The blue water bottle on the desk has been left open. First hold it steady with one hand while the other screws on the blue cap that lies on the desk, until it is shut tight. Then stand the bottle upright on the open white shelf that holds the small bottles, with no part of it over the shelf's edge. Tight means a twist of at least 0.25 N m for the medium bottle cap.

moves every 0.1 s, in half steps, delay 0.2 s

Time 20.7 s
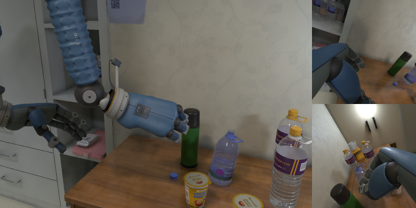C520 R521592460548557566581500441000t526563697i531585700m511571609r482566597e429457422 L428611472579557477473500404119t526498698i537353700m507353700r478351694e343495516

hold
Rt500502500i500497499
hold
hold
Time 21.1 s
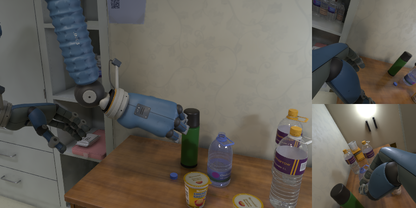C520 R521592460548557566581500441000t526562697i531585701m511571609r482566597e429457422 L428611472579557477473500404119t526498698i537353700m507353700r478351694e343495516

hold
hold
hold
hold
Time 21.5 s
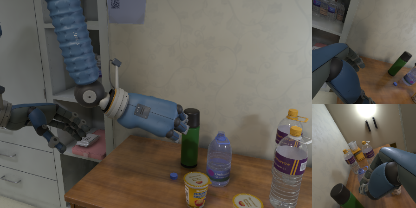C520 R521592460548557566581500441000t526563698i531585700m511571609r482566597e429457422 L428611472579557477473500404119t526498698i537353700m507353700r478351694e343495516

hold
hold
hold
hold
